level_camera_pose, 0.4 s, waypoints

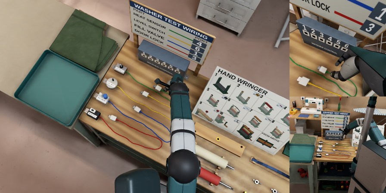R 102 1257 456, -38 92 0, 56 23 79, 12, tips 15 28 124, 16 66 125, 6 44 74. Base. Camera 1337, 0 95 31, 100 0 0
R526814364462592500556523579012t500500500i500500500m500500500 B500500500

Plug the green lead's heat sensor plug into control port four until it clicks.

R518827370463593498552523582010t500502500i499499500
